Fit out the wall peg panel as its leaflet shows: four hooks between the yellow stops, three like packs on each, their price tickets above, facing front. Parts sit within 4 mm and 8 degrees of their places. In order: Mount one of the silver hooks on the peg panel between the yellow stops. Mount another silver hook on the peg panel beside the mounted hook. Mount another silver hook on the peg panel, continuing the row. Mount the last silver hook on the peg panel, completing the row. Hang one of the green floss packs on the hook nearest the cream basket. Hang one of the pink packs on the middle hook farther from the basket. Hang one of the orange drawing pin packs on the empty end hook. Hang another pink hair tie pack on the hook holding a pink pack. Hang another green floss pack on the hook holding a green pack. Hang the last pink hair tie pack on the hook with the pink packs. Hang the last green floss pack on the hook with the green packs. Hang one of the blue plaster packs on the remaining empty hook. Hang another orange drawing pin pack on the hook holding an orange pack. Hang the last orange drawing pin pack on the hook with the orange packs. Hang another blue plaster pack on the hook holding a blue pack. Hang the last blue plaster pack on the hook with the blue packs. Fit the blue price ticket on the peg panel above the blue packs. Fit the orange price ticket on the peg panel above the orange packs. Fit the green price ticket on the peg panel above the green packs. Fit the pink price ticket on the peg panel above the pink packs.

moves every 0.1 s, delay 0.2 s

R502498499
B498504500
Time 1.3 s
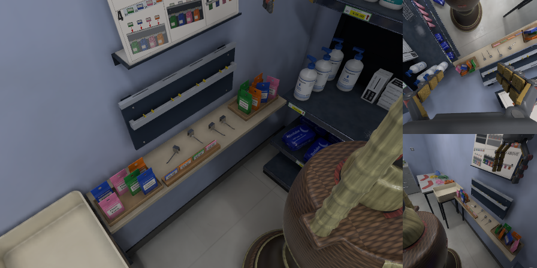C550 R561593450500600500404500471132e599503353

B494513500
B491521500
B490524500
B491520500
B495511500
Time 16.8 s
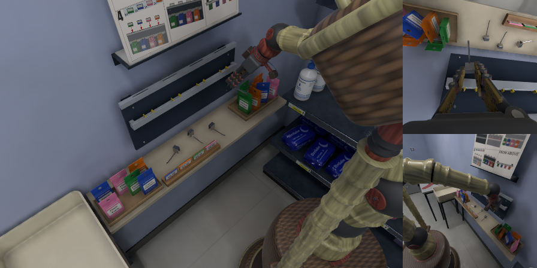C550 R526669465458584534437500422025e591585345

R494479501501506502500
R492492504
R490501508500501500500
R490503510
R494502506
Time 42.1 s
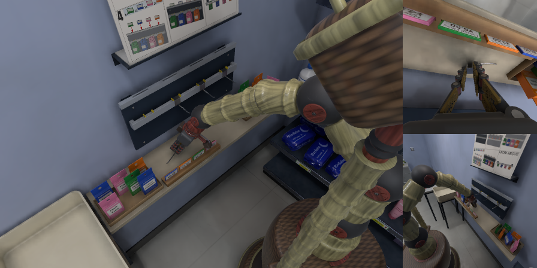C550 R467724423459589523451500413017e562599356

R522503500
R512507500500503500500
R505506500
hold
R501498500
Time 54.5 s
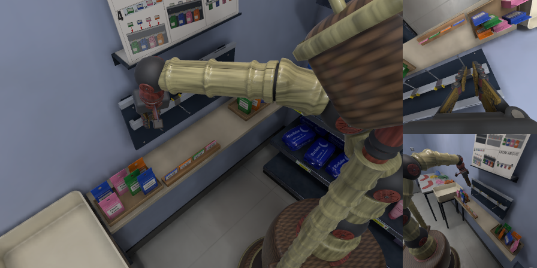C550 R452659401478591535407491465015e566589341

R493512487493517500500
R492513487493516500500
R491512487494516500500
R490513487494517500500
R490514487493517500500
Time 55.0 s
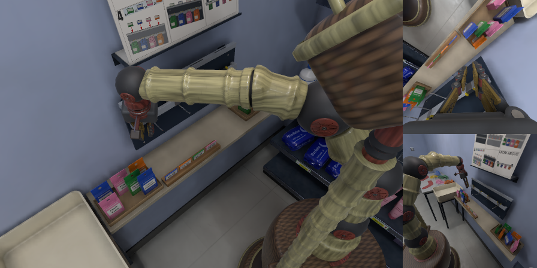C550 R447667393490596527401489500016e556592342

R489514487493517500500
R489514487493516500500
R490514487494516500500
R490513487494517501500
R490513487493517501500
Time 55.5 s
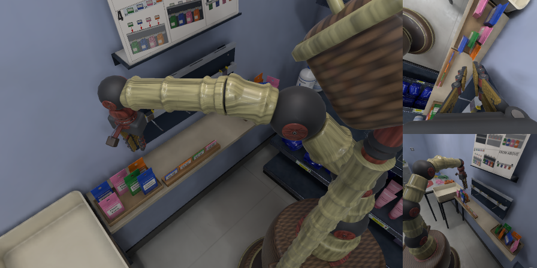C550 R441675388497598519405491530015e545598345

R489513488493517500500
R489514488493517500500
R490515487494516500500
R491517488494515500500
R492520490495513501500
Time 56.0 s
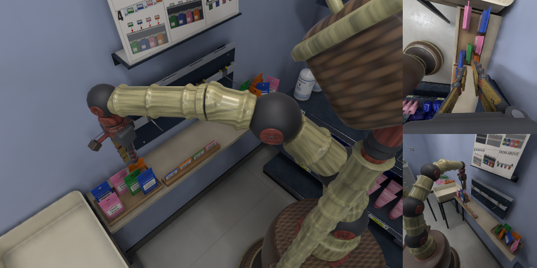C550 R433684381500600506422497562016e535604347

R496521494497508501500
R500518497
R501510499
hold
hold
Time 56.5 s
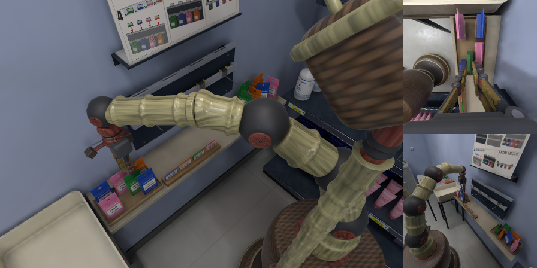C550 R430694378501600500433500574015e530608348

hold
hold
hold
R502497499
hold
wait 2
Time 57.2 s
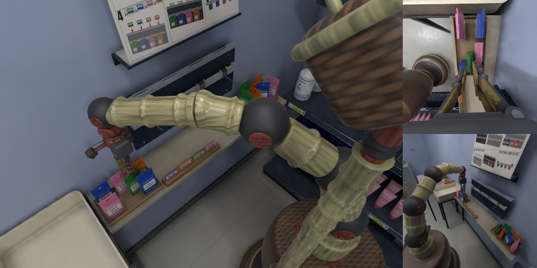C550 R430695378500600500432500574015e530608348

R501504500500501500500
R500510500500502500485
R500512500
R501509500
R502504500
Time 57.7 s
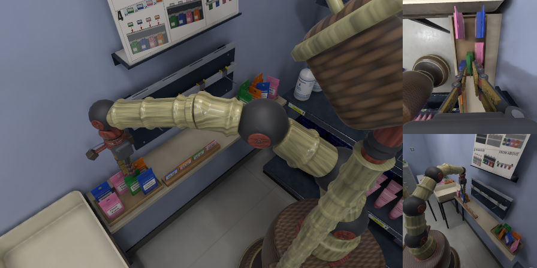C550 R430698378500600500434500575015e530609349

hold
hold
hold
R501499499
hold
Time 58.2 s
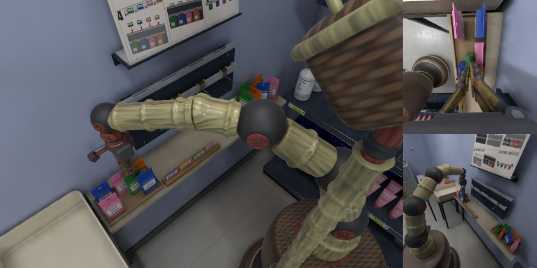C550 R430700378500600500434500575002e529609349

hold
R501489499
R501478499
R502463500
R502454500
R502448499
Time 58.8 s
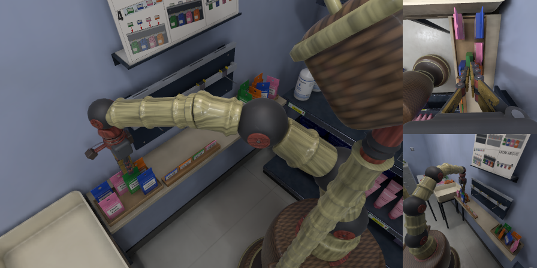C550 R429697378500600500434500575002e530608348

R503449500
R512455506
R524466512
R533479517
R537490519
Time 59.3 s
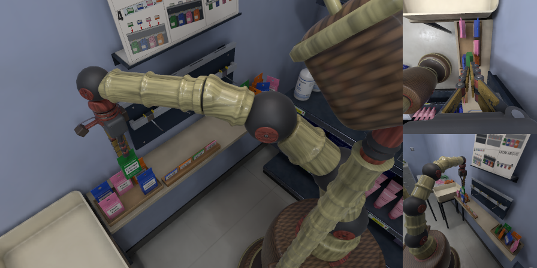C550 R433670380500600500434500575002e533603348

R539495520
R541496521
R542495521
R540495520
R530496516
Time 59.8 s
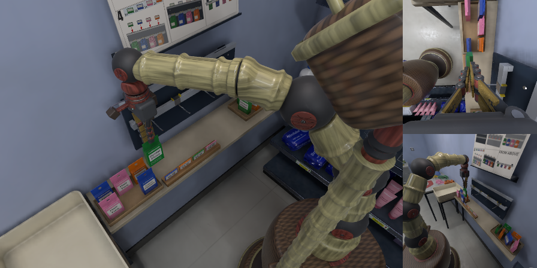C550 R454666389500600500434500575002e550594348

R517497511
R504498509
R496499508
R495499505
hold
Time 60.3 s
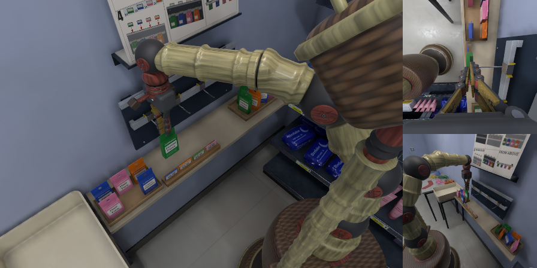C550 R464665396500600500434500575002e559591348

hold
R503497499
hold
hold
R496498504500501500500
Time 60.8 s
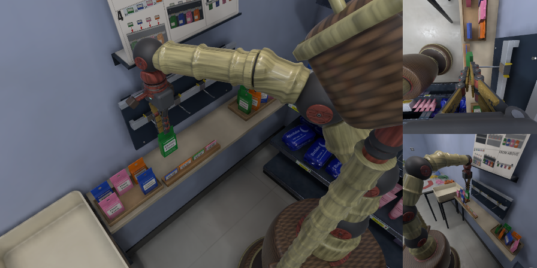C550 R463665397500600500434500575002e558592349

R492498508500502500500
R490501511501501501500
R491502511503500503500
R492500510505500505500
R491499510506500506500
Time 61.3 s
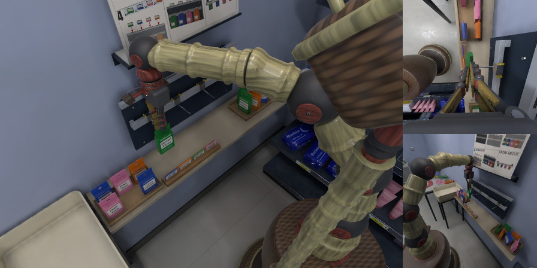C550 R460666401500600501435499576002e554593351

R491499509506500506500
R491499508506500506500
R494498507505500505500
R496499505504500504500
hold
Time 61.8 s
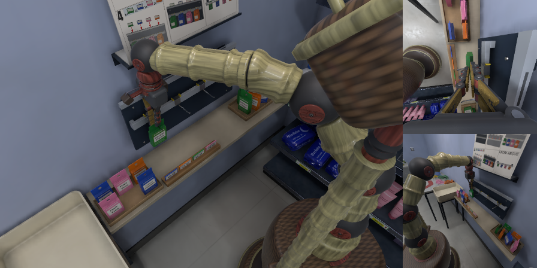C550 R455667407491599512436485575002e555593351

hold
hold
R501499500500500500510
R501499500500500500503
hold
hold
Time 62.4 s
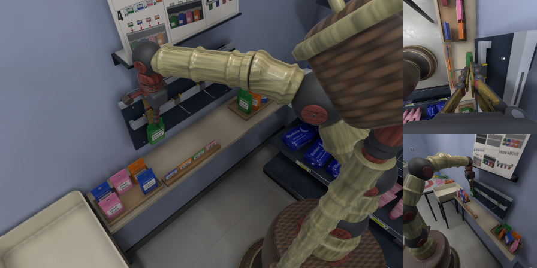C550 R454667408488598514436481575002e556593350

R502498499
hold
hold
hold
R502489497
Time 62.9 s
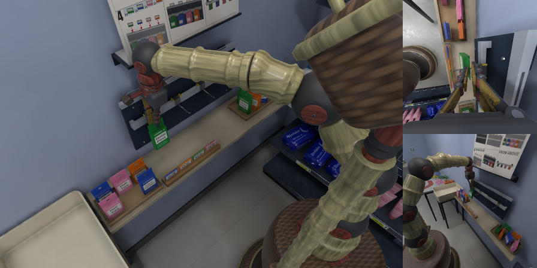C550 R454667408488598514436481575008e556593350

R501481492501500501507
R492482477503500503500
R481491463505500505500
R473500456505500505500
R471507458503500504500
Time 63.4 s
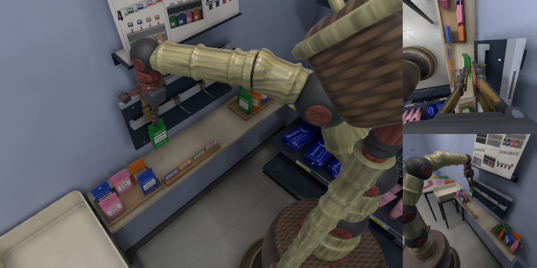C550 R452662404487598516436479574008e557592348

R472515466499499500500
R473521475496499497500
R476524483494500495500
R480523487494500495500
R482521490494499495500
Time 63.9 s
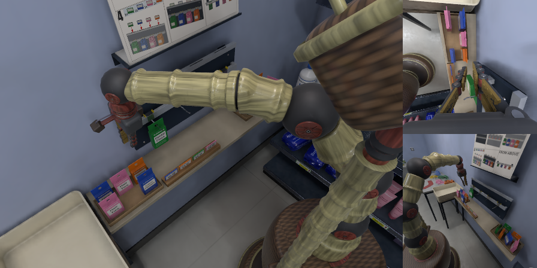C550 R437666386484597520436474573015e547595343

R483520490493499495500
R483520490494500495500
R484521491495500495500
R486523491495500496500
R488525493495500497500
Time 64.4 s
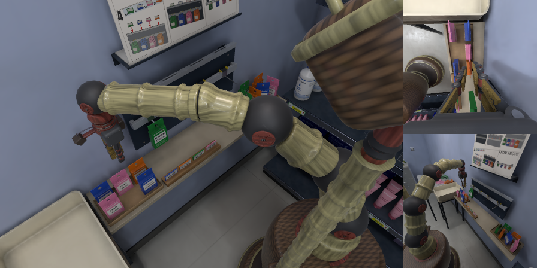C550 R424681380495600507434491575015e530606347

R493524496497500498500
R498519498499500499500
R501509498
hold
hold
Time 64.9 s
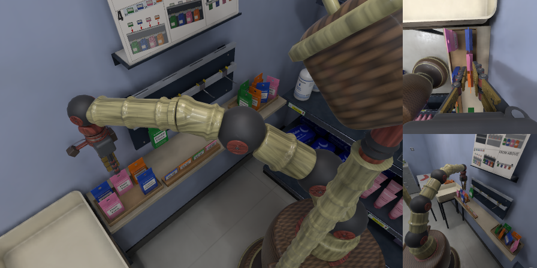C550 R417694378501600500434500575015e519616350

hold
hold
Re493511502
hold
hold
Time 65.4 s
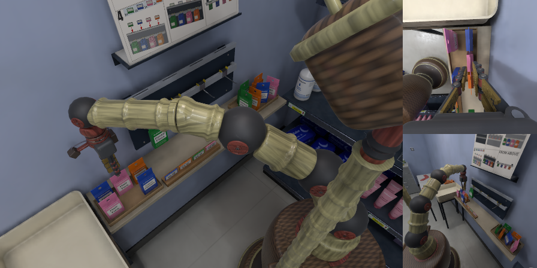C550 R417695378500600500434500575015e519616350

R501504500
R501510500500500500485
R501512500
R501509500
R501504500
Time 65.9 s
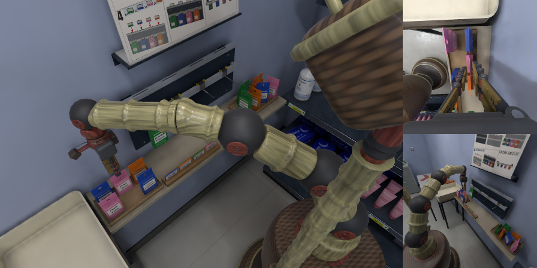C550 R417697378500600500434500575015e519617350

hold
hold
R502498499
hold
hold
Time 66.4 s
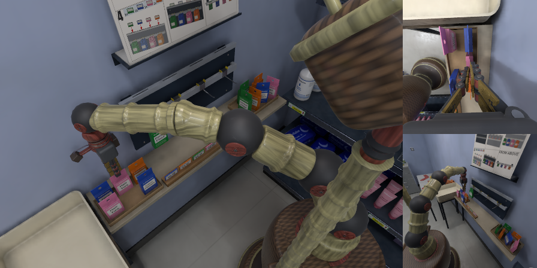C550 R417700378501600500434500575002e519618350

hold
R501488499
R501476499
R501460500
R503451500
